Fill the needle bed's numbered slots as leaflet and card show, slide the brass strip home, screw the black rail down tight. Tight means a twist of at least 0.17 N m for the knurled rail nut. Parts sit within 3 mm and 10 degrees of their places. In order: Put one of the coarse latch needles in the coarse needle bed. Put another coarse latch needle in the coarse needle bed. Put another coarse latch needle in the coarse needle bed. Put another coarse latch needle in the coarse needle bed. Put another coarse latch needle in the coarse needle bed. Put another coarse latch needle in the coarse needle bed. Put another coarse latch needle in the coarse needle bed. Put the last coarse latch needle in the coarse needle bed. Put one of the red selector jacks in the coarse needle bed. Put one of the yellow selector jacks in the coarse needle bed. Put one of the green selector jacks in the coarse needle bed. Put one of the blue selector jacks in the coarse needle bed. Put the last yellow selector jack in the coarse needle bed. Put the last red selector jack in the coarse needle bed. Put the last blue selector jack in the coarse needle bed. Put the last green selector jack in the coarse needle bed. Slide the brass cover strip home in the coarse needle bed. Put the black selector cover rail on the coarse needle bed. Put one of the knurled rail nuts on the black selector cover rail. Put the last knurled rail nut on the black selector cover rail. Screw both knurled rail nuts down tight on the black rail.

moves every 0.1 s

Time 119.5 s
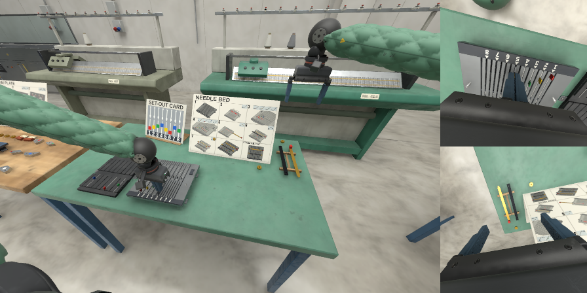C537 R582555400500600500402500518110e662520304 L436631349501600504402500519001e339502310 E512537

L501502499
L500502499
L500501499500500501500
L500501499
L501502499
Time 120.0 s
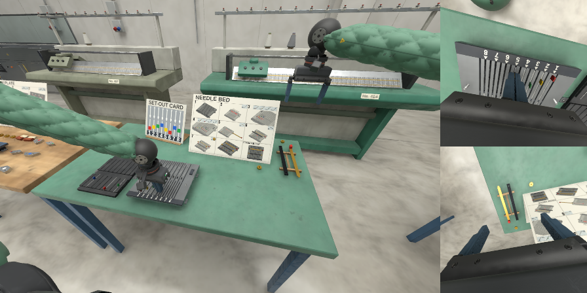C537 R582555400500600500402500518110e662519303 L436633349500600503402500519001e340503312 E512537

L501502499498500500500
L501501499496500501500
hold
hold
hold
hold
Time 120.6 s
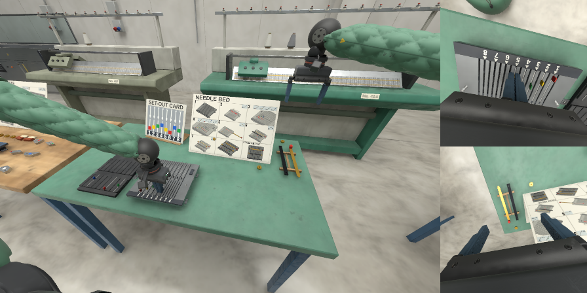C537 R582555400500600500402500518110e662519303 L436634349499600500402499519001e342502314 E512537

L501498498499500500511
hold
L501499499
hold
L499494499
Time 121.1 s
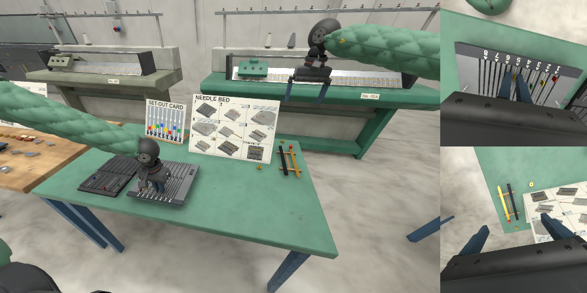C537 R582555400500600500402500518110e662520303 L436634349499600499402500519012e342502314 E512537

L499485499
L489482500501499500500
L471485502
L457491503
L454495503
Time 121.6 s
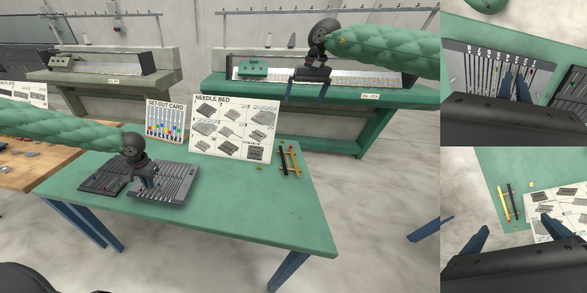C537 R582555400500600500402500518110e662519304 L423628350500600500402500518012e331505299 E512537

L455498504e474518464
L456499504e489495473
L456498504e504470482
L454497504e506468482
L448497504e501479477
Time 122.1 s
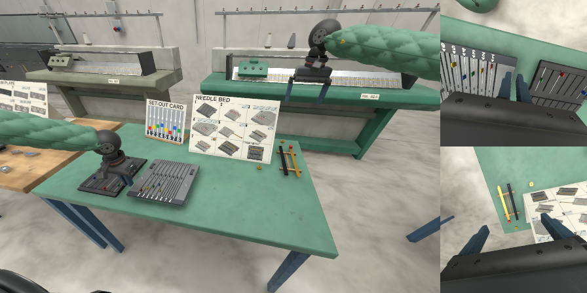C537 R582555400500600500402500518110e662520303 L400628352500600500402500518012e325501281 E512537

L444498504e498487477
L443499504e498489480
L446503504e498495487
L454510504e496504494
L467514503
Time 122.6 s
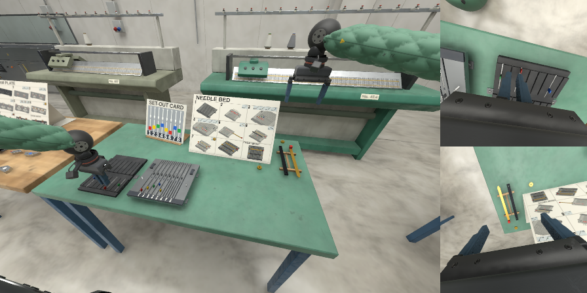C537 R582555401500600500402500518110e662520304 L373631355500600500402500518012e326494270 E512537

L483517501
L495513499501499500500
hold
hold
hold
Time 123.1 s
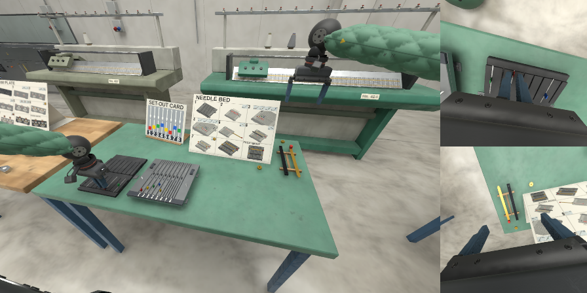C537 R582555400500600500402500518110e662520304 L371635355500600500402500517012e324497270 E512537

hold
L500503499500501501500
L500508499
L501509499
L501505499500500500488
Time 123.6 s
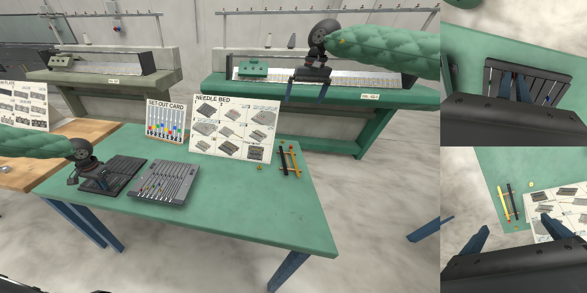C537 R582555400500600500402500518110e662520304 L371639355500600500402500518012e324499271 E512537

hold
L501499498
hold
L500497498
L500490499
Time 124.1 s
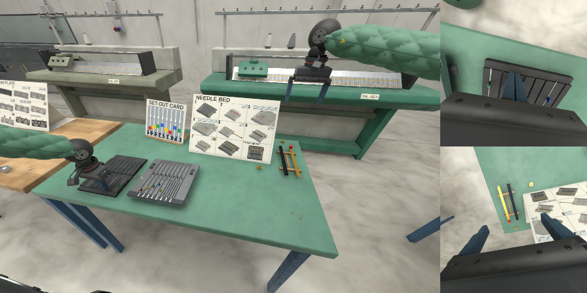C537 R582555400500600500402500518110e662520304 L370638355500600500402500518001e323500272 E512537

L503481499
L512470497
L524465495e506486499
L543474492e505495510
L558488489501500500500e501510522
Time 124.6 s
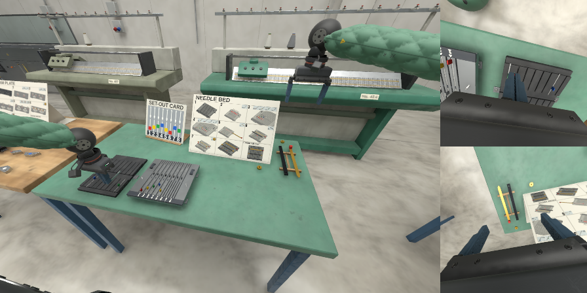C537 R582555400500600500402500518110e662520304 L383626353499600500402499518001e326492270 E512537

L567498488e498522530
L565499489501500499500e498527534
L558500489501500499500
L550498490e497531531
L547498490501501499500e504524534
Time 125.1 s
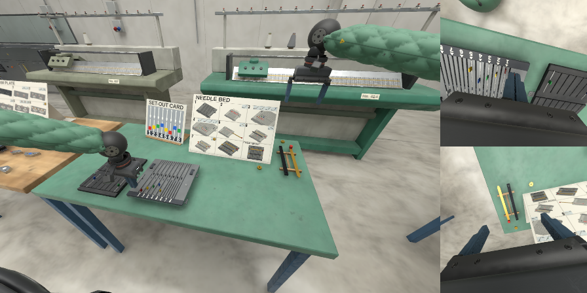C537 R582555400500600500402500518110e662520304 L413626348499600502402499518001e326503284 E512537

L546498490e514507540
L547498491502500499500e526492547
L547500492
L545504492
L539508492
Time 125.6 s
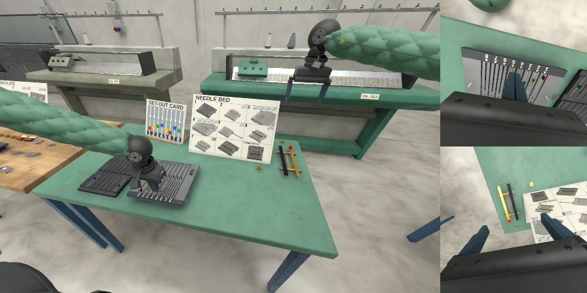C537 R582556400500600500402500518110e662520304 L436627345500600504402499519001e338500306 E512537

L524511494
L510511497
hold
hold
L500499498
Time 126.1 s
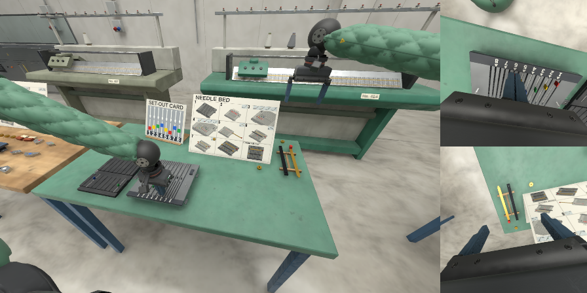C537 R582555400500600500402500518110e662519303 L440631344500600504402500519001e344499314 E512537

hold
hold
L501501500
L500502499
L500503499
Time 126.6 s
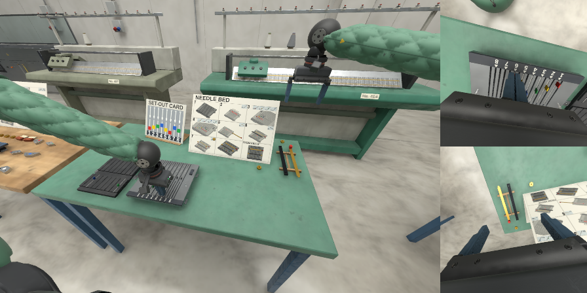C537 R582555400500600500402500518110e662520303 L440632344500600504402500519001e344500315 E512537

L500502499
L501502499501501500500
L501501499500501500500
L501501499497500500500
L501501499496500501500
